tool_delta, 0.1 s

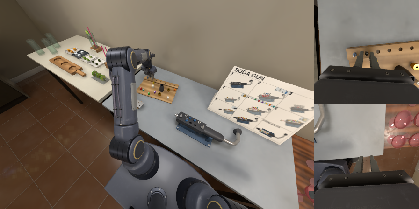R 512 437 -50, 0 100 0, 84 0 -54, 20. L -46 571 693, 16 96 25, 84 0 -54, 19. Base. Head 33 54. Camera 619, 0 81 58, 100 0 0

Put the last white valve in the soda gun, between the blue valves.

L500500500499500500481 B500500500
